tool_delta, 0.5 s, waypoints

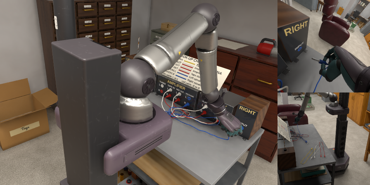R 474 635 851, 17 97 19, 76 -1 -65, 1, tips 18 34 106, 19 56 108, 7 45 62, -10 43 56, -22 42 51. Base. Camera 697, 3 46 89, 100 -6 0

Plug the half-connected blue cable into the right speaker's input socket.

R532512530498500512499t501512494i503486491m500500500r500501499l501499501
